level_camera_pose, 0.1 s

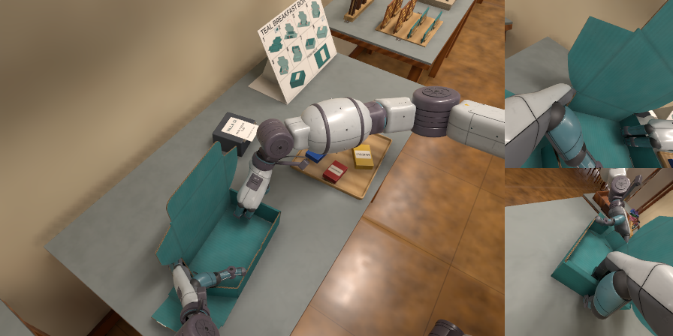R 3 913 570, -8 97 22, -52 14 -84, 4, tips 23 51 150, 29 75 154, 6 77 154. L -99 893 394, 51 41 75, 86 -26 -44, 119, tips 23 39 138, 30 -150 139, 6 -151 141. Base. Camera 942, 1 79 62, 100 -1 0
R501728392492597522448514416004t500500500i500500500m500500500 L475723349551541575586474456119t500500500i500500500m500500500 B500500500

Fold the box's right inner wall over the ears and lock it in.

R501729393492597522447515416000t503521491i500483493m500491497 L476725349552542574585478453119t481508491i500500501
